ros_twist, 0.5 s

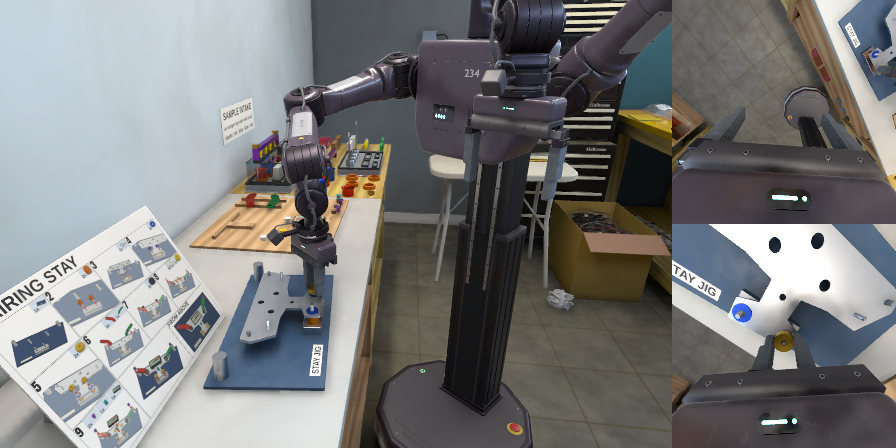R 527 -72 935, 0 0 -100, -9 -100 0, 27. L 460 305 1247, 0 0 -100, 0 -100 0, 110. Base. Camera 1055 594 1441, -62 -69 -39, -74 67 -2

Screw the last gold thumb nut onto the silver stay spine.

right_twist: {linear: {x: 0.000, y: 0.000, z: 0.000}, angular: {x: 0.00, y: 0.00, z: 0.00}}
right_gripper: {position: 0.039}
left_twist: {linear: {x: 0.000, y: 0.000, z: 0.000}, angular: {x: 0.00, y: 0.00, z: 0.00}}
left_gripper: {position: 0.110}
cmd_vel: {linear: {x: 0.000, y: 0.000}, angular: {z: 0.000}}
